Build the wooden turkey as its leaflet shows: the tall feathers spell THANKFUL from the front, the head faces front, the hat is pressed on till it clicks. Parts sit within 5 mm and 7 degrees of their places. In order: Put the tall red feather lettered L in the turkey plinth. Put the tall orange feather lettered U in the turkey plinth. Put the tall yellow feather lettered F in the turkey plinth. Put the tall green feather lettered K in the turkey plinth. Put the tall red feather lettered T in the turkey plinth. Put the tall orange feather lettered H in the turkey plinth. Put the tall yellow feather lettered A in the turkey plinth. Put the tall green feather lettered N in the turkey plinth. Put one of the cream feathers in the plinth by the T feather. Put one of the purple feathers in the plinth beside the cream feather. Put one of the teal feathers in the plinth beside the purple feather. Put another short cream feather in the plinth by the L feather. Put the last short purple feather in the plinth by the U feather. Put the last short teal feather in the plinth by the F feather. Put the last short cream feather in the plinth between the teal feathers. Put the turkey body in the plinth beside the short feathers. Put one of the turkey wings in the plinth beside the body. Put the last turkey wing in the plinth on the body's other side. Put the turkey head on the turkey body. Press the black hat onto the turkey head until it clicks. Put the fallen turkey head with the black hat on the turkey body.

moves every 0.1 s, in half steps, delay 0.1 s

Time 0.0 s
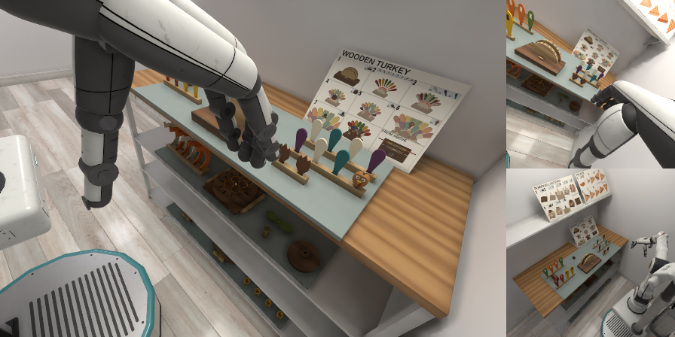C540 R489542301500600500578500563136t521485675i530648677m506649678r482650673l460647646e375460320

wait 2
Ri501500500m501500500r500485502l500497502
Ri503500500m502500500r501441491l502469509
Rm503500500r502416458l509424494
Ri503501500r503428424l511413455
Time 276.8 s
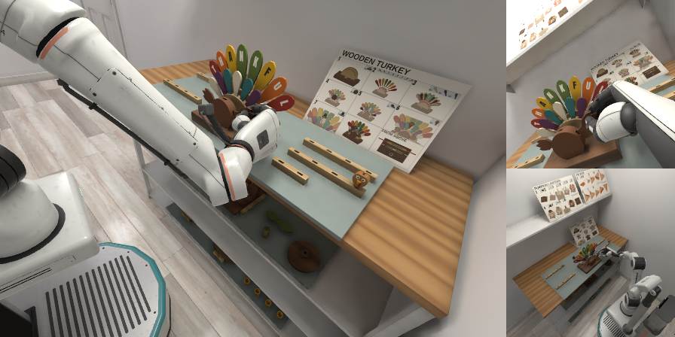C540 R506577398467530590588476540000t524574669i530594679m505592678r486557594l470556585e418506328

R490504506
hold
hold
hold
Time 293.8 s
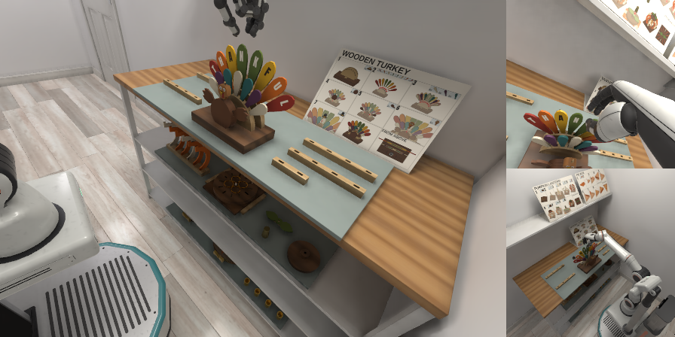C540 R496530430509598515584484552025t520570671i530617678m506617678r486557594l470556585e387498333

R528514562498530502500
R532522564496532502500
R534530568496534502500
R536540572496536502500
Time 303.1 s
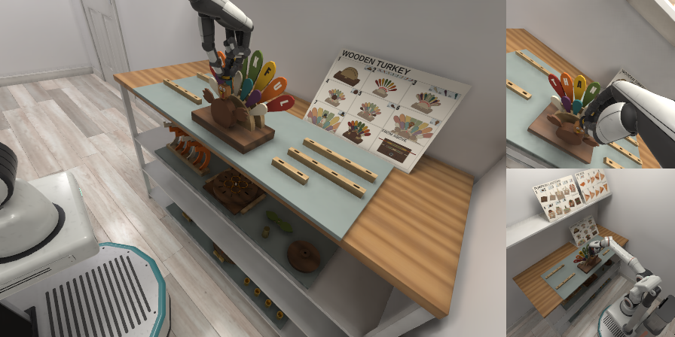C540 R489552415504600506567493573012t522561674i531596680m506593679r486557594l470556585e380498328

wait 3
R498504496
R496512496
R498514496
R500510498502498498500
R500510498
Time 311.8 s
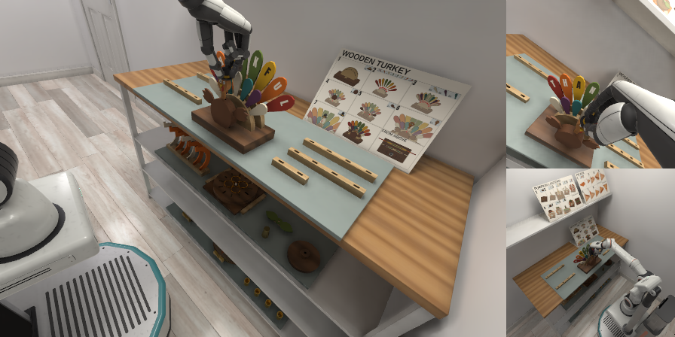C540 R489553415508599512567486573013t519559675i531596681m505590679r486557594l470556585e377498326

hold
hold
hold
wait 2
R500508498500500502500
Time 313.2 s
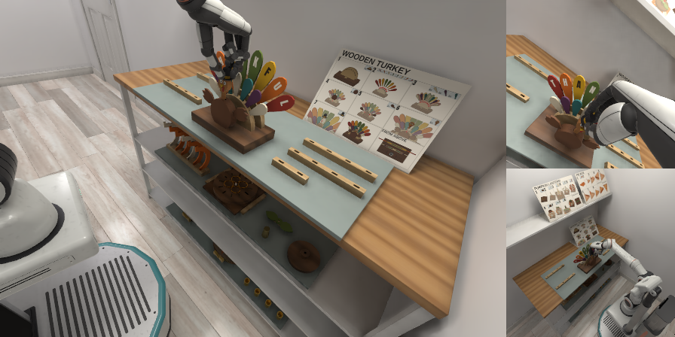C540 R489554415509599513566484573012t519561673i531597681m505592679r486557594l470556585e377498326

R498552502
R498552502
hold
hold
hold
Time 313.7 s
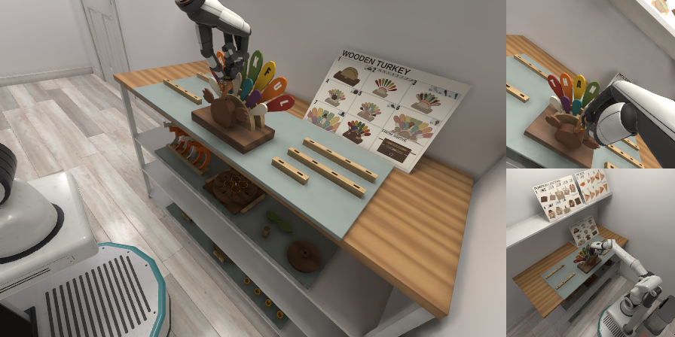C540 R489554415510599514566484573012t518563673i531599681m504594679r486557594l470556585e376498326

hold
R500544502t501503499
R500536502498500506500
R500528500498500504500
R498520500m500497500
R498514500498500502500
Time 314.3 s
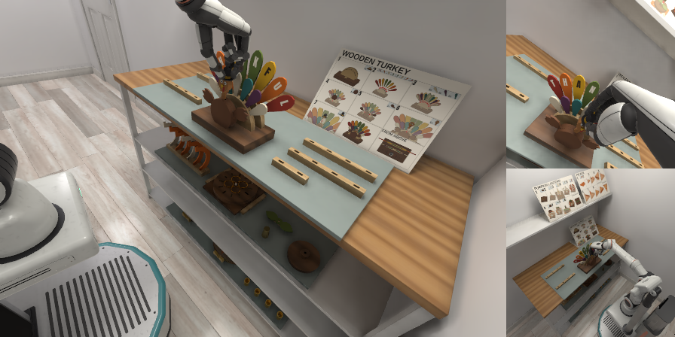C540 R489554415509599514566484573012t518561673i531598681m504593678r486557594l470556585e376498326

R500506500
R500498498500500500500
R500494498
R500494498
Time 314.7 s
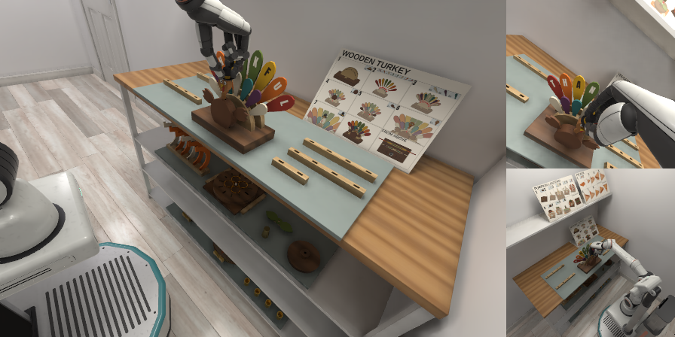C540 R489554415510599513566484573012t518560673i531596681m504592679r486557594l470556585e375498326

R500494498t501506498m500498500
hold
Rm500497500
Ri499494499
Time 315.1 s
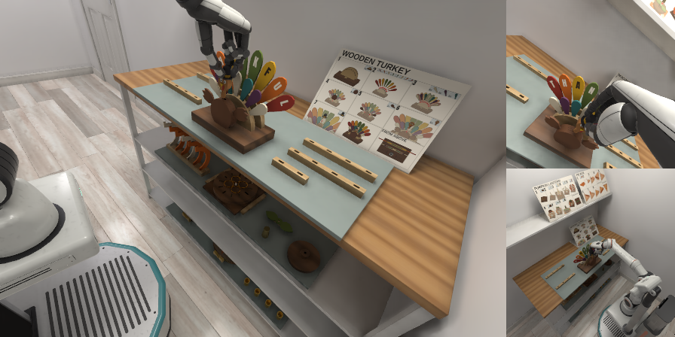C540 R489553415509599513566484573012t518560673i531596681m503592679r486557594l470556585e376498326

hold
hold
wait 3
R500504500
R500508500
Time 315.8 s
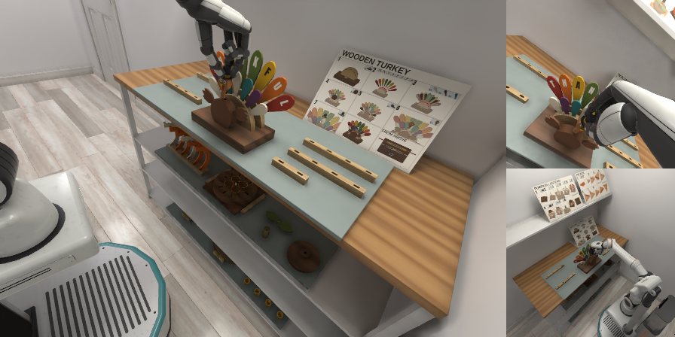C540 R489553415509599513566484573012t518560674i531596681m503591680r486557594l470556585e376498326

hold
hold
R500504498
hold
Rt497484504i498505500m500506500
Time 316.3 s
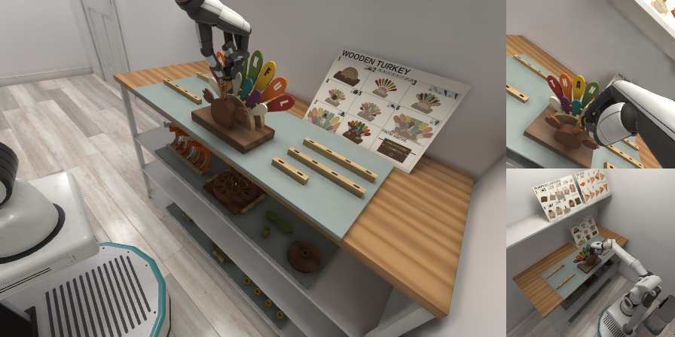C540 R489554415510599513566484573012t518560673i531596681m503591680r486557594l470556585e376498326

Rt497479504i497505499m500505499
Rt497476505m500505499
Rt498478503i499505499m500507500
R500500500t498483501i501505499m500505501
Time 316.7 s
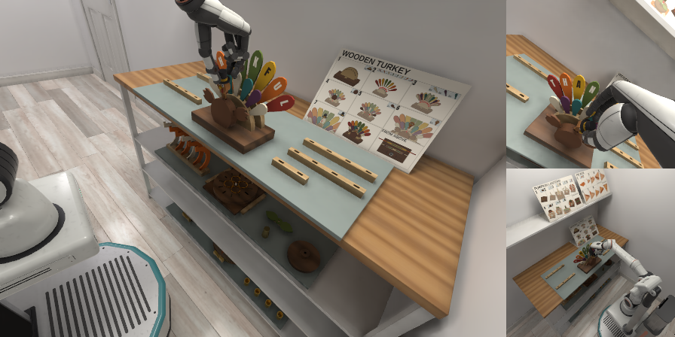C540 R489554415509599513566484573039t515539678i528601680m503596679r486557594l470556585e376498326

Rt500501499
Rt501511498i501500499
Rt502513499i501498499
Rt501508499
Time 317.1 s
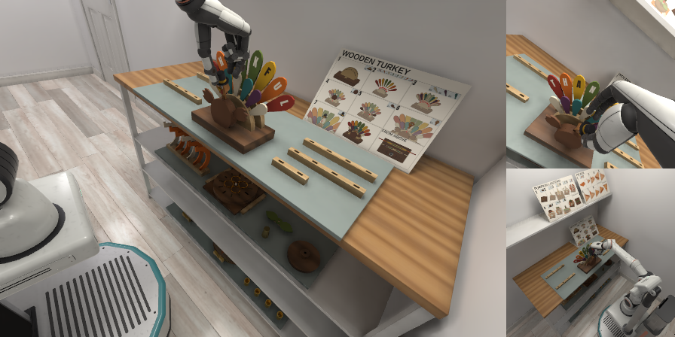C540 R489554415509599513566484573044t515537677i529604679m503601680r486557594l470556585e376498326

Rt501505500
Rt501507499m501501499
Rm502501499
Rt502507499
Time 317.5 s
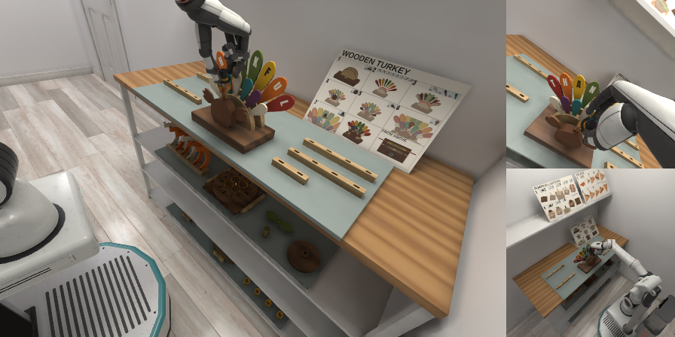C540 R489554415509599513566484573035t516545677i530603678m504601679r486557594l470556585e376498326

Rt503509498
Rt504510498
Rt503508498
Rt502503499
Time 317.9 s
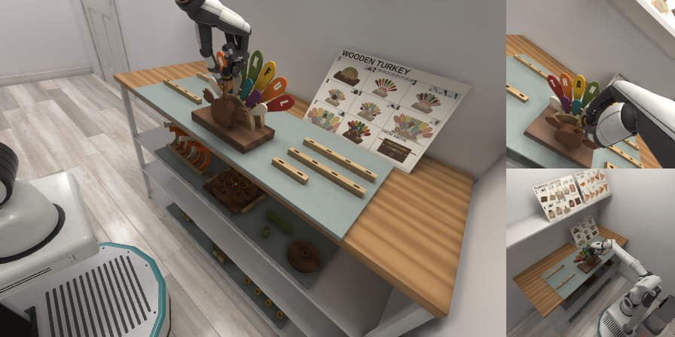C540 R489554415509599513566484573025t519556675i530603678m505602679r486557594l470556585e376498326

R500488498t499495501
R500472498t498490502i500499500
R504460488t497492502
R510458474t498497501m500500499
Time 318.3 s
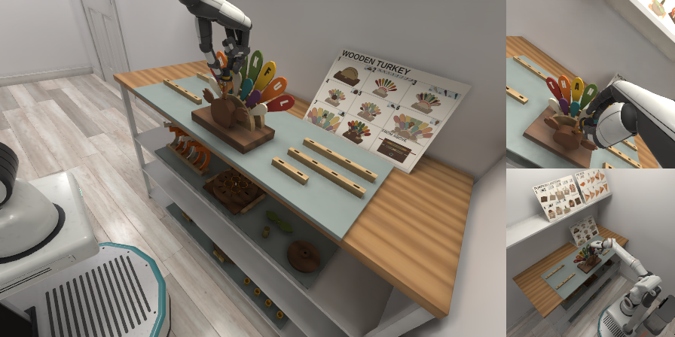C540 R489549414510599513566484573031t518549676i530602678m505602679r486557594l470556585e376498326

R520460456t499501500
R528468440t500502500
R532474430
R532478428
